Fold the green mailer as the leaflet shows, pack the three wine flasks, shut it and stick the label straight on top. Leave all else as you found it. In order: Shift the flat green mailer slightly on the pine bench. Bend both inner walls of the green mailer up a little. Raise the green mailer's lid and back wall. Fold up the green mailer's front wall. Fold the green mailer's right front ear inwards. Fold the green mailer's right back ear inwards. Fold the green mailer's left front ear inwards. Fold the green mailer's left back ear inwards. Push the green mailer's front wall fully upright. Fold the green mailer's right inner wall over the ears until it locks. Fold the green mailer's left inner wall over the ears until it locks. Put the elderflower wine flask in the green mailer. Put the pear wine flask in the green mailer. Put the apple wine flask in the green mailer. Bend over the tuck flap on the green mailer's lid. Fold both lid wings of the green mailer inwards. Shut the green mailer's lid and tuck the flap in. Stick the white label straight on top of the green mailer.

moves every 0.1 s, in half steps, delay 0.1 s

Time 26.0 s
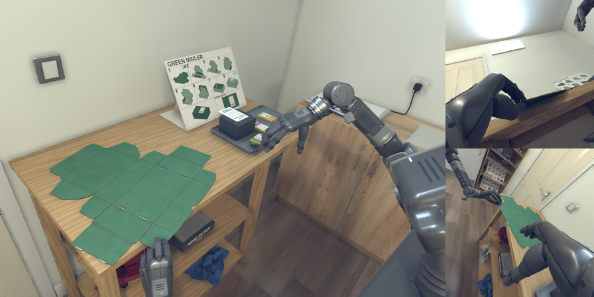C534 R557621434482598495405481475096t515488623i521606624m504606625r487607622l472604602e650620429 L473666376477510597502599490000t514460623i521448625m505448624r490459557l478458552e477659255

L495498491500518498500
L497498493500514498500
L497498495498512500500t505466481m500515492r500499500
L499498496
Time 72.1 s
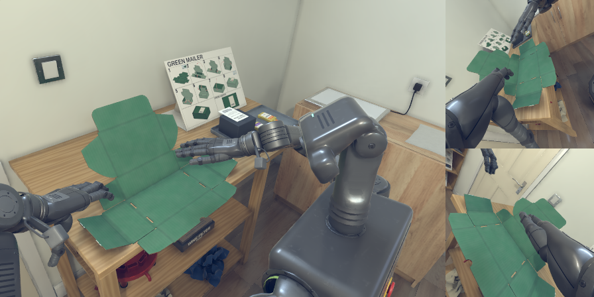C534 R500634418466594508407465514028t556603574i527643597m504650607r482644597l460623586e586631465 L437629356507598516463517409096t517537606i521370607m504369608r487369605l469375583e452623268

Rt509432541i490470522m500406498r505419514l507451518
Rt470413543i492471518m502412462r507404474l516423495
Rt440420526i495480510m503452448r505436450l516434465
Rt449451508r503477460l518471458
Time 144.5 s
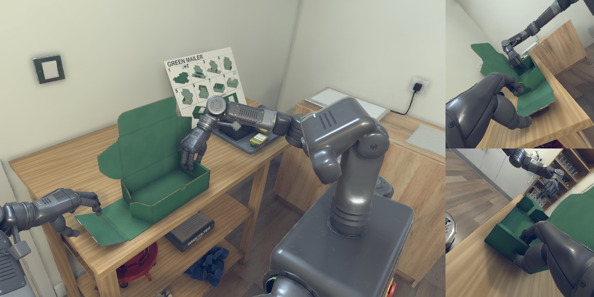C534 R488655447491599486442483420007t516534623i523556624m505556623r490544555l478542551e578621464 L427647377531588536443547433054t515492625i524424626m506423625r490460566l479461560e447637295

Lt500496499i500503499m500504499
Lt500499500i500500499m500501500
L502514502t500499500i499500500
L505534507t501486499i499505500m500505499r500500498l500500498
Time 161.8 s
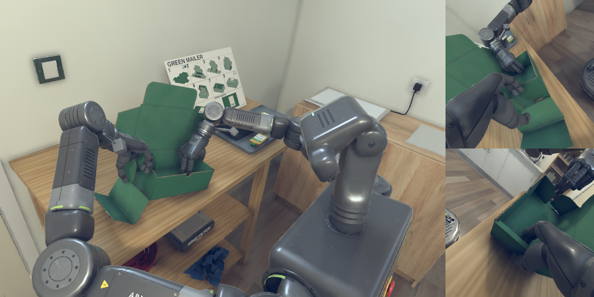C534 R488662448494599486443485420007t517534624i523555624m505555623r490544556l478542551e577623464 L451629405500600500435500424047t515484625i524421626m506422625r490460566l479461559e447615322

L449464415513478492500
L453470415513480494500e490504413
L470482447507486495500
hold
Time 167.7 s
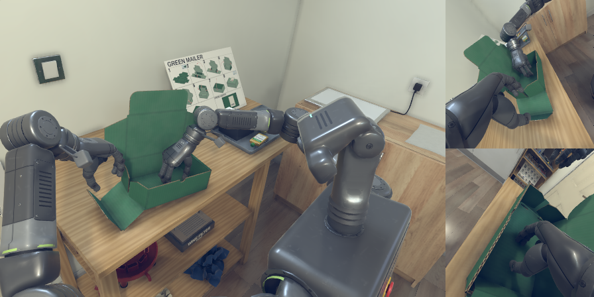C534 R476658435496600501422498437042t515518624i523575626m506575625r490541567l479539560e571614462 L439620387505599509449511415047t515484625i524422626m506422625r490460566l479461559e444616303

R502510498
R502510500
R502510500i501499500
R502510500
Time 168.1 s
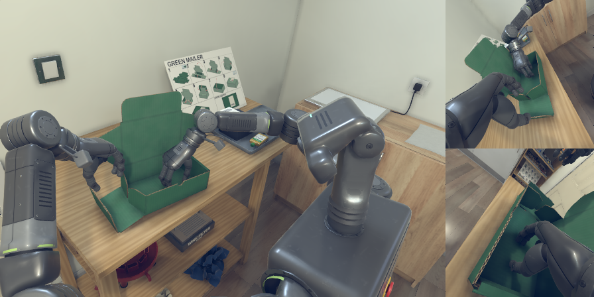C534 R476660435496600501422498437042t515518624i523575626m506575625r490541567l479539560e572616462 L439620387505599509449511415047t515484625i524422626m506422625r490460566l479461559e444616303

R502510500
R502510498
R502510498
R502514498i499500500
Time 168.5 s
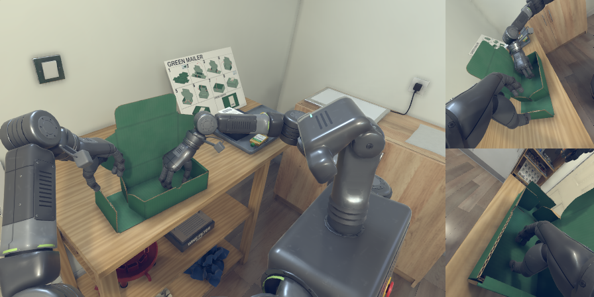C534 R476662435496600501422498437042t515518624i524575625m506575625r490541567l479539560e572617462 L440620387505599509449511415047t515484625i524422626m506422625r490460566l479461559e444616303

R502516500
hold
R504516501
hold
Rt500501501
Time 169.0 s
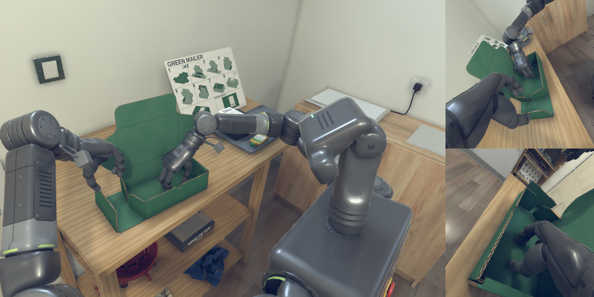C534 R476662435497600502422498437042t515518624i523575625m506575625r490541567l479539560e571617462 L440620387505599509449511415047t515484625i524422626m506422625r490460566l479461559e444616304

L497508508497506504500t500495500i500506500m500505500
L486534524493518507500
Rt501501500 L477554539489528508500m500505500
L477562545486532510500t500497499i500503499
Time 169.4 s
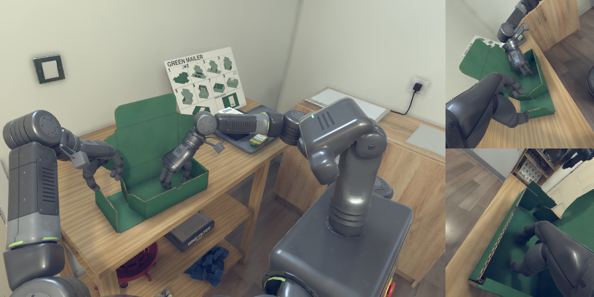C534 R476662434497600502422499437042t514518625i523575625m506575625r490541567l479539560e571617462 L437626390503600506441506419038t515480625i524427626m506427625r490460566l479461559e445616307

L479558539488528510500t500489498i499506499m500505499r500500498l500500499
L483552530491522509500t500499500i500501500m500501500r500500499l500500501
L487548520493516507500i500498500m500499500l500500501
L494542511497510504500r500500501
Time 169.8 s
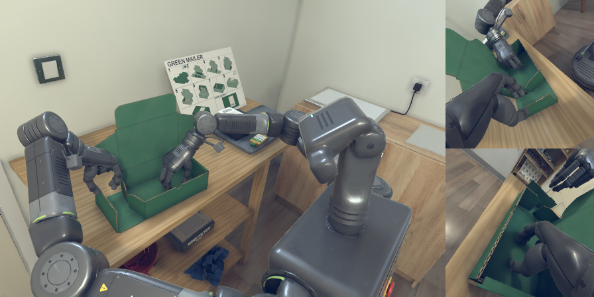C534 R476662435497600502422499437042t515518624i523575625m506575625r490541567l479539560e571617462 L432638398497600497427496432029t515475624i523431625m506430625r490460565l479461559e447617322

L497538504i500499500m500499500
Rt500501501 L500534500e497510495
L502526500e499508494
L502510500
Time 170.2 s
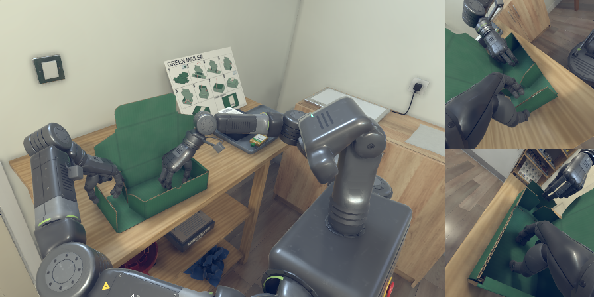C534 R476662435497600502422499437042t515518624i523575625m506575625r490541567l479539560e571617462 L432647399496600496425495435034t515478624i524429625m506428625r490460566l479461560e448620324

hold
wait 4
Rt501501500 L502498498
hold
hold
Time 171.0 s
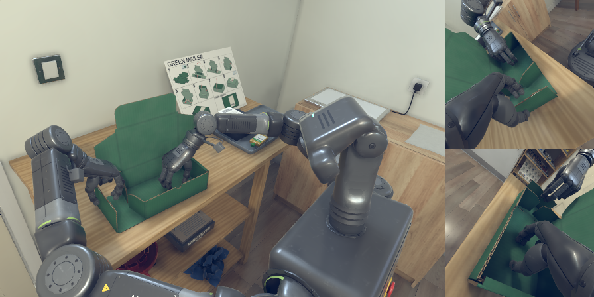C534 R476662435497600502422499437042t515519625i523575625m506575625r490541567l479539560e571616462 L432648399496600497425495434034t515478624i524429625m506428625r490460566l479461560e448621323

hold
L500504500498500500500t500495500i500505500m500505500
L500512500
L500512500t500495500i500505500m500505500
L500508500t500496500i500505500m500505500
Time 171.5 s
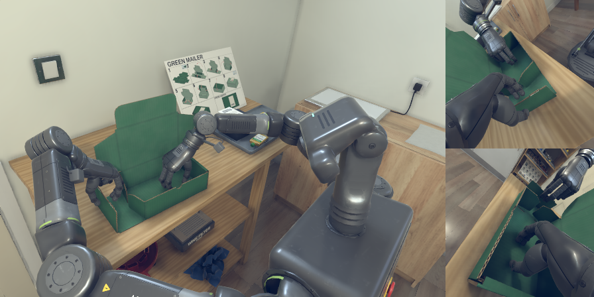C534 R476662435497600502422499437042t515519624i523575625m506575625r490541567l479539560e571616462 L432649399496600496425494434027t515474624i524432625m506432625r490460566l479461560e448621324

L500504500t500496500i500505500m500505500
Lt500496500i500505500m500505500
Rt500500499 Lt500496500i500505500m500505500
Lt500496500i500505500m500505500
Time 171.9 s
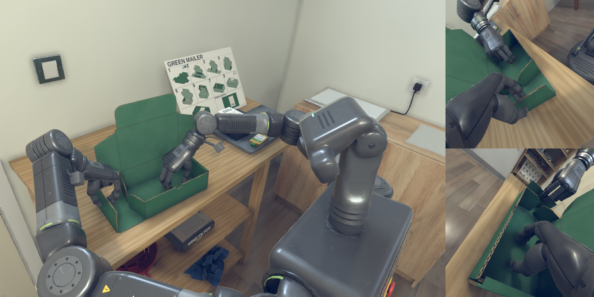C534 R476662435497600502422499437042t515519624i523575625m506575625r490541567l479539560e571616462 L431651399496600496425494434016t515470624i524438625m506438625r490460566l479461560e448622324

Lt500496500i500505500m500505500
Rt500501501i500501500 Lt500495500i500506500m500505500
Lt499495500i500506500m500505500
Ri501501500 Lt499495500i500505500m500505500
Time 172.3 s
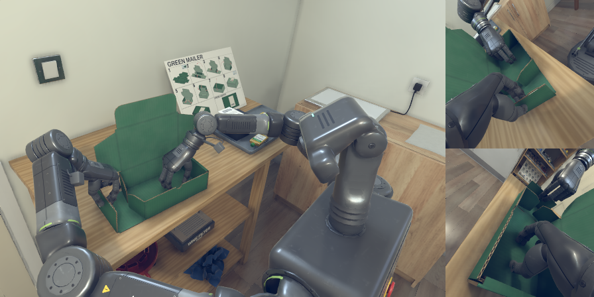C534 R476662435496600501422498437042t515518623i523574625m506575625r490541567l479539560e571617462 L431651399496600496425494434005t516465624i524445626m506444625r490460566l479461560e448622324

Lt500498500i500502500m500502500
Rt501501501 Lt501492497i499504498m500503498r500500499l500500499
Lt502485494i498507496m499506496r500500497l501500497
Ri499500500 Lt502480491i497510495m499508495
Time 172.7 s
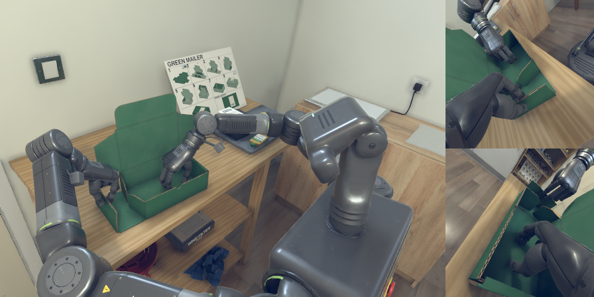C534 R476662435497600502422498437042t515519624i524575625m506575625r490541567l479539560e571617462 L431651399496600496425494434000t515463625i524448626m507447626r490460566l479461560e448622324

L502496500t502481492r500500497l501499497
L506490503500500502500i497510496m499508496r500500497l501500497
L507482505499498504500l501500498
L511478508497498504500r500500497l500500498
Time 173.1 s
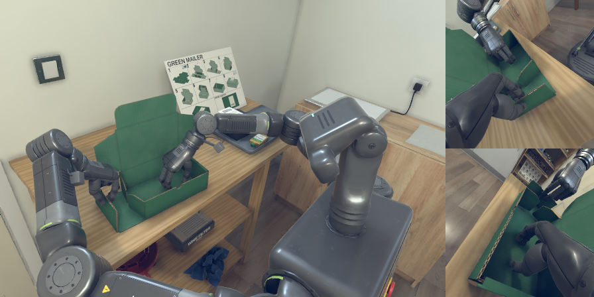C534 R476662435497600502422499437042t515519625i523575625m506575625r490541567l479539560e571616462 L432650399496600496425494434000t515461624i523448625m506448625r490460562l479461556e448622324

L512474512497500504500
L519468517495500507500r500499497l500500498
L527462523492500509500
Rt501501500 L534464530490500511500i498511496m500509495r500499498l500499498
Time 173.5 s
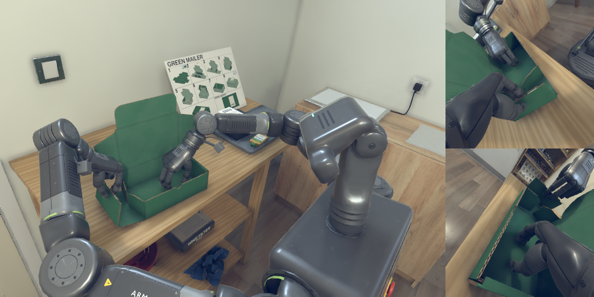C534 R476662435497600502422499437042t515519625i523575625m506575625r490541567l479539560e571616462 L434645401492599493426489434000t515460624i523448625m506448625r490460559l479461554e448618326

L539468533490500511500
L543474535490500511500
L545480538490500511500t502482493r499499499l500499499
L546488540492500509500
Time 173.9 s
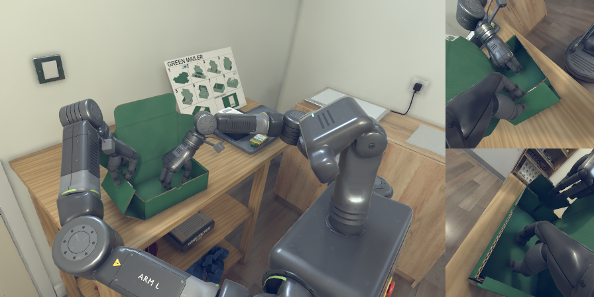C534 R476662435497600502422499437042t515519624i523575625m506575625r490541567l479539560e571616462 L442638408484598486427479435000t515461624i524448626m507448625r490459557l478460552e452613334

L548496540492500509500e522482540
L543502535492502509500r500498499
Rt501500500 L536506530495502505500
L527508523495500503500
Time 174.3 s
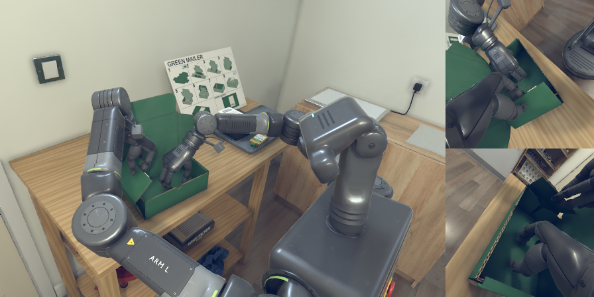C534 R476662435497600502422499437042t515519624i523575625m506575625r490541567l479539560e571616462 L451636416476595480429468437000t515462624i525447626m507448625r490458556l478459551e456608343

L520510515
R502516498 L511508508
hold
hold
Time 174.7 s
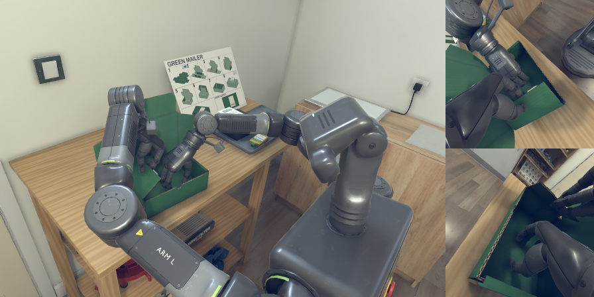C534 R476662435497600502422498437042t515519624i523575625m506575625r490541567l479539560e571617462 L455637420473594477430465438000t515462624i525446626m507448625r490457556l478459551e459607347

hold
L489504490503502494500t502485495i497510496m499506497
L479502480506502491500t501495499i499504499m500502499
L474502473508500489500t500501500i500499500m500499500
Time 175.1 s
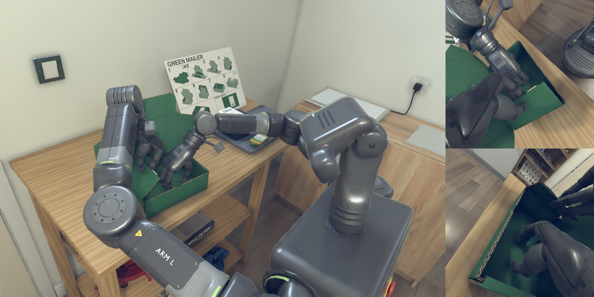C534 R476662435497600502422498437042t515519624i523575625m506575625r490541567l479539560e571617462 L454636419474594478430466438000t515462624i525446626m507448625r490457556l478459551e459608346

L472500473510500489500t500501500
Rt500499501 L470500473512500488500t500501499i500499499m500498499
L470500471512500486500t500502499i500498499m500498499
L468498471510500485500t500505500i500493500m500493500r500501501l500501501
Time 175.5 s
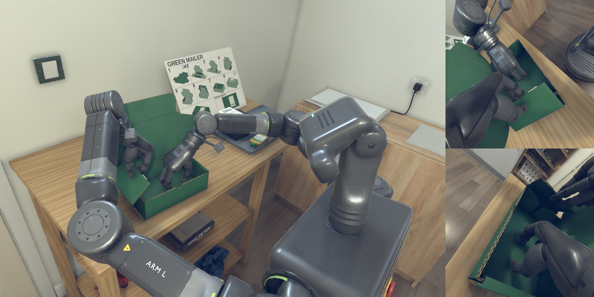C534 R476662435497600502422498437042t515519624i523575625m506575625r490541567l479539560e571617462 L448637413482597485427477435005t515465624i525444626m507445625r490457556l478459551e454611340

L470494473510500487500t500511500i499488500m500487500r500500503l501502503
L472484473510500487500t500515500i499485499m500484500r500501504l501502505
L474470473512500488500t500517500i499484499m499483500r500503505e490492476
L470460473512500488500t500513500i500487500m499487500r500502506e493484481
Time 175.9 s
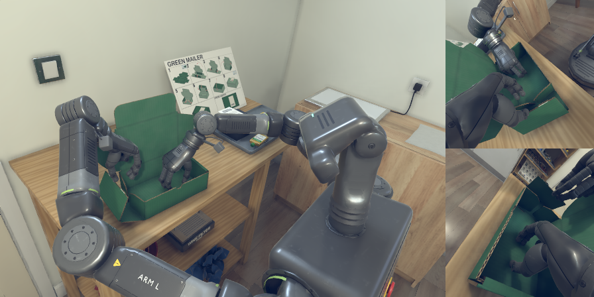C534 R476662435497600502422498437042t515518624i523575625m506575625r490541567l479539560e571617462 L442635408492599493426489434032t515478624i524430625m507430625r490458559l479461555e451613333

L463458468512500488500t500506500r500500503l500500502e494482485
L447474451510500485500i500497500r500500503
Rt501500501 L431490436512500486500r500500502l500500502
L422498429512500486500
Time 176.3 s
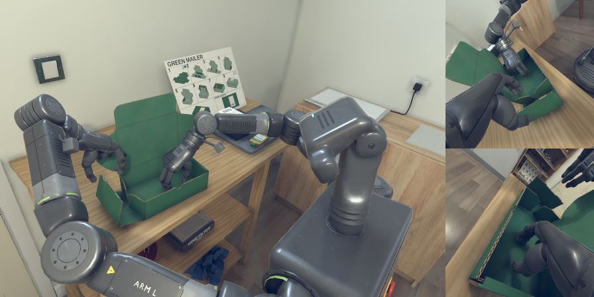C534 R476662435497600502422498437042t515519624i523575625m506575625r490541567l479539560e571617462 L432628399502600502425503434051t515487624i524420625m506420625r490459564l478461557e449610328

L426500433512500486500r500500501l501500502
L458500461508500491500
Rt501501500 L490498488
hold
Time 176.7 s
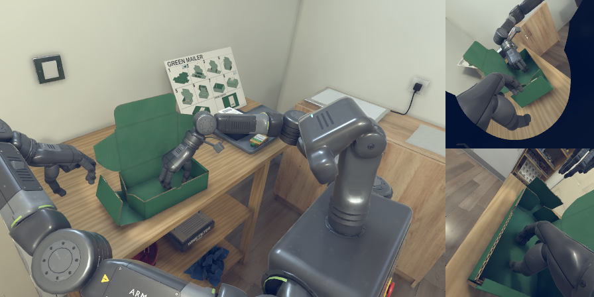C534 R476662434497600502422499437043t515518625i523575625m506575625r490541567l479539560e571617462 L419628388511599510426515434051t515487624i524420625m506420625r490459566l479461559e448610325

L504498503
hold
L502500500502500498500
L500510500510496489500
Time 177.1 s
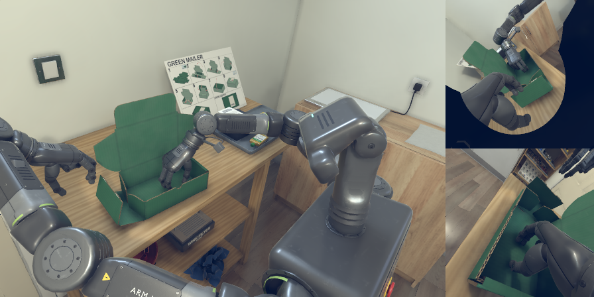C534 R476662435497600502422499437042t515518625i523575625m506575625r490541567l479539560e571617462 L420628389510599510426514434051t515487624i524420625m506420625r490459566l479461559e448609325

Rt501501500 L498520502519492481500
L498526502524490476500
L500526500526490476500
L500528500526490476500
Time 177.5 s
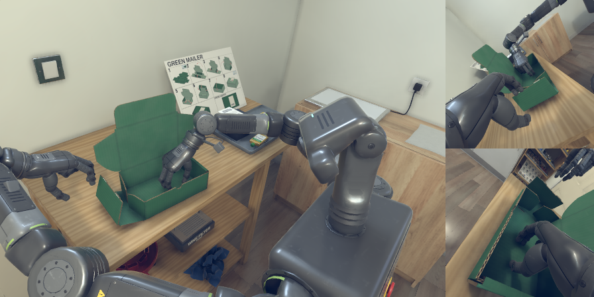C534 R476662435497600502422499437043t515518624i523575625m506575625r490541567l479539560e571617462 L420632390524594525433534434051t515487624i524420625m506420625r490459566l479461559e447617321

Rt501501500 L500530502526490476500e497554469
L502534502527490474500e501556472
L504538503528492474500e506560477
L506544503528494476500
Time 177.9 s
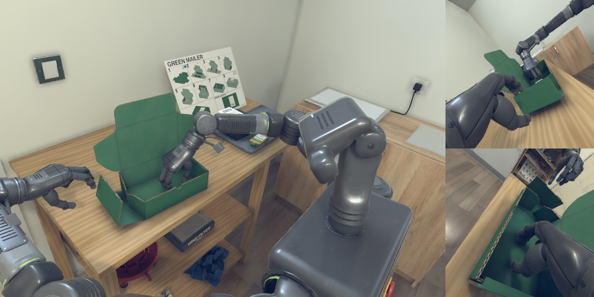C534 R476662435497600502422499437042t515518624i523575625m506575625r490541567l479539560e571617462 L420639391538581544447558439051t515487624i524420625m506420625r490459566l479461559e446629314

L505550505528494476500
L507554505528494478500
L511556506526496480500
L518546511521498483500
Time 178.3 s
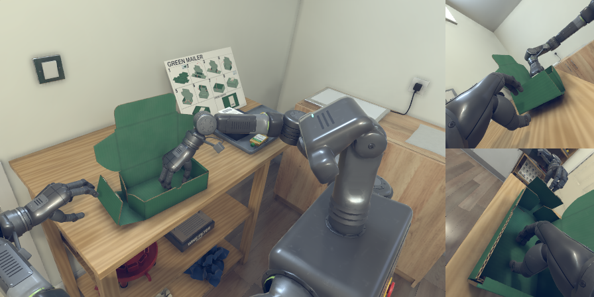C534 R476662435497600502422499437043t515518624i523575625m506575625r490541567l479539560e571617462 L421649392548563562461578451051t515487624i524420625m506420625r490459566l479461559e449643312

L525534518516498486500
L529520523509500491500
L529508523505500497500
Rt501502501 L529502523
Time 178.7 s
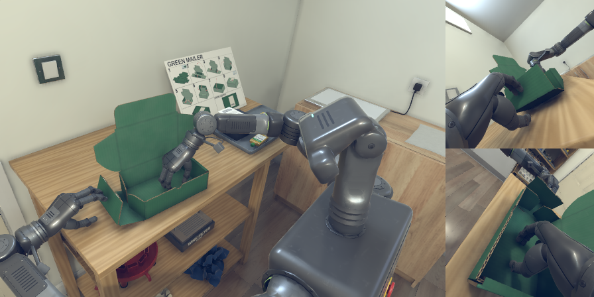C534 R476662435497600502422499437043t515518624i523575625m506575625r490541567l479539560e571617462 L426656396553551568469586460051t515487624i524420625m506420625r490459566l479461559e453652312

L529502523
L527496523e503510496
L525494520e503506496
L520488515e500502498
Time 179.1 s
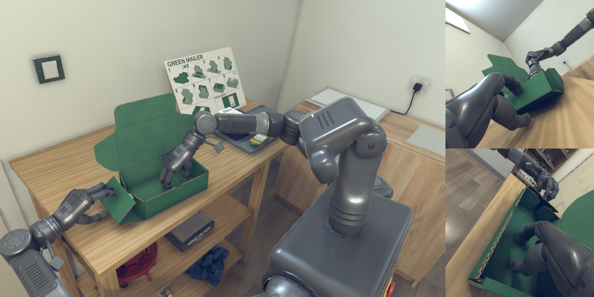C534 R476662435497600502422499437042t515518625i523575625m506575625r490541567l479539560e571617462 L432656401552551568469586460051t515487624i524420625m506420625r490459566l479461559e454656311

L516482513498500502500
L514482512493504507500
L516480515488508510500
Rt501502500 L521478520482510513500
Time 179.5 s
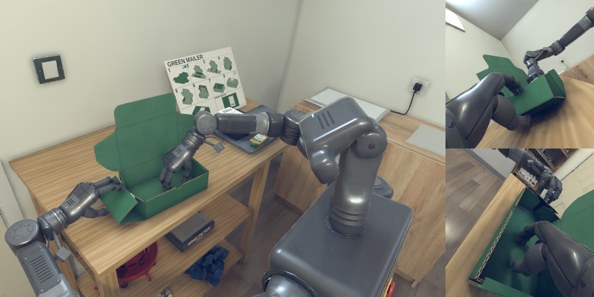C534 R476662435497600502422499437042t515518625i523575625m506575625r490541567l479539560e571617462 L435653404552555565465583457052t515487624i524420625m506420625r490459566l479461559e454655311

L523478520479510517500
L527480523478510521500
L529484523478512521500t501498501
Rt501502500 L529488523478512521500
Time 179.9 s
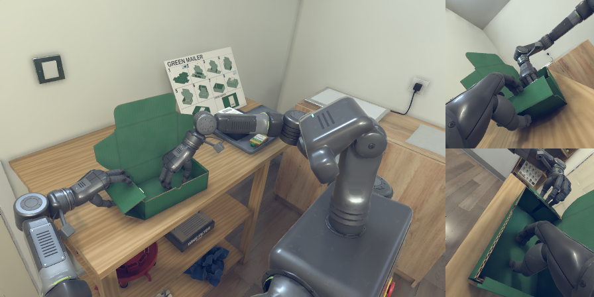C534 R476662435497600502422499437042t515519625i523575625m506575625r490541567l479539560e571616462 L440649408548571551451570449053t515488624i524420625m506420625r490459566l479461559e451648315

L527492523481508519500
L516494513488504512500
Lt500498500
Rt500501500 L502500500
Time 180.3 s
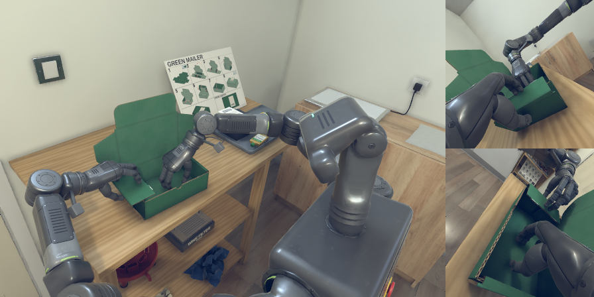C534 R476662435497600502422499437042t515519624i523575625m506575625r490541567l479539560e571616462 L444649411542581540441558444052t515487625i524420625m506420625r490459566l479461559e450642320

Lt500497499
hold
L502498500
L504498501
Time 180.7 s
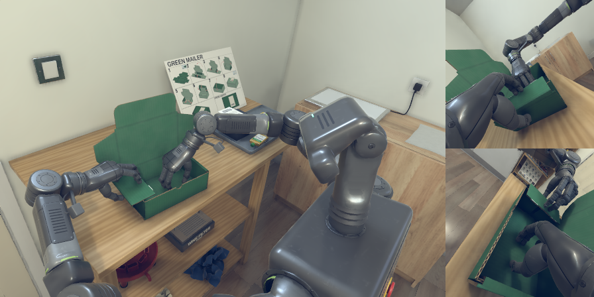C534 R476662435497600502422499437042t515518624i523575625m506575625r490541567l479539560e571617462 L444649411542581540441558444051t515487624i524420625m506420625r490459566l479461559e450642320

Lt500498500
hold
L502498500
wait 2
L511496510495504505500t501504500i500494500m500494500
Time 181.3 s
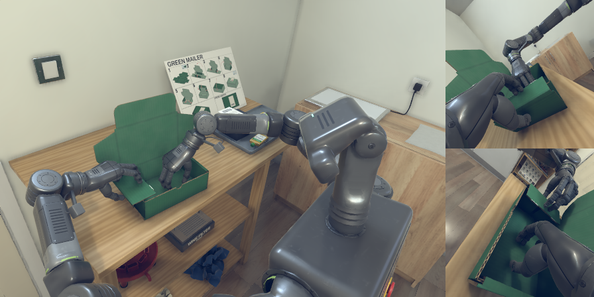C534 R476662435497600502422499437042t515518624i523575625m506575625r490541567l479539560e571617462 L444649411542581540441558444051t515487624i524420625m506420625r490459566l479461559e450642320

Rt501502500 L519494517490506511500t501508500i500492500m500492500
L523494518492506509500t501509500
L520496515495506505500t500506500e499486516
L518496513497504504500e500488514
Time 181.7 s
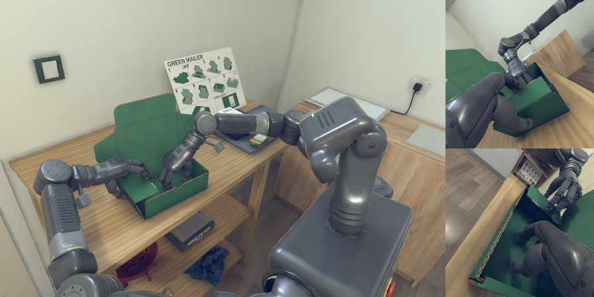C534 R476662435497600502422499437042t515519624i523575625m506575625r490541567l479539560e571617462 L448648414539585534436552444069t515496624i524413625m506412625r490459566l479461559e450639323

L514498512497502504500e503494509
L511498508
Lt500497500
Lt500496501
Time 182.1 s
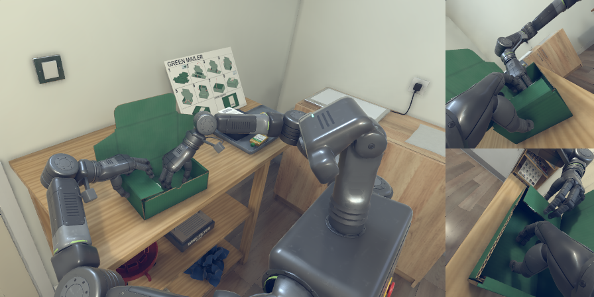C534 R476662435497600502422499437042t515519624i523575625m506575625r490541567l479539560e571617462 L450648416538587532434550444071t515499624i524412625m506412625r490459566l479461559e450637325

Lt499495501
Rt501502501i501500500
Lt499495500
hold
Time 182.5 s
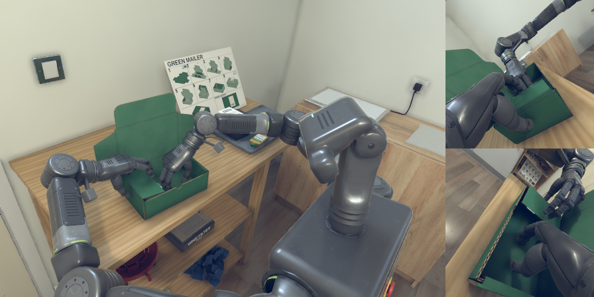C534 R476662435497600502422499437042t515519624i524575625m506575625r490541567l479539560e571617462 L450648416538587532434550444069t515496625i524412625m506412625r490459566l479461559e450637325

L502500500500500502500t500501500i500505500m500504500
L504502503495500507500t500502500i500506500m500505500
L505504505490500511500i500506500m500505500
L505506505488500512500i500505500m500505500
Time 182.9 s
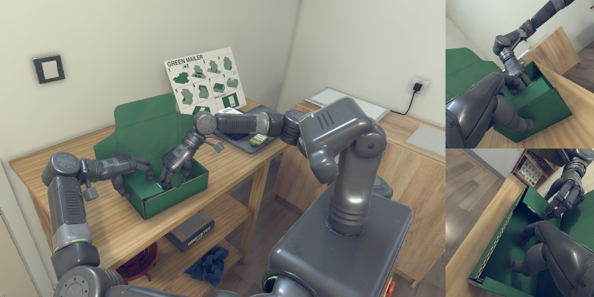C534 R476662435497600502422499437042t515519625i524575625m506575625r490541567l479539560e571617462 L450648416535589530432546443066t515498624i524417625m506416625r490459566l479461559e450637325

Rt501501500 L506508503488500514500i500505500m500505500
L504508501488500514500i500505500m500505500
L502506500488500514500i500505500m500505500
L502506500488500514500i500499500m500505500
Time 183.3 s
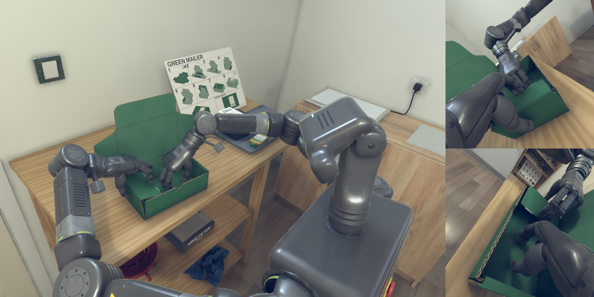C534 R476662435497600502422499437042t515519624i524575625m506575625r490541567l479539560e571617462 L450651416526594521428533439061t515499624i524423625m506422625r490459566l479461559e450634327

L500504500490500515500i500498500m500505500
L500506498490500513500t500498500i500501500m501500500
L498504498490500513500t500492500i499505499m500502499r500500499l500500499
L498506498490500513500m500503499r500500498
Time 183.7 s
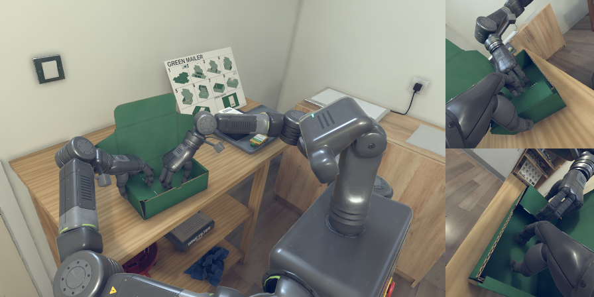C534 R476662435497600502422499437042t515519624i524575625m506575625r490541567l479539560e571617462 L450652416516598514425521437058t515497624i524424625m506424625r490459566l479461559e450631328

L498508498488500512500i500503500l500499498
L497510495488500512500r500500498
L495514495488500512500
Rt501500501 L495516493490498511500
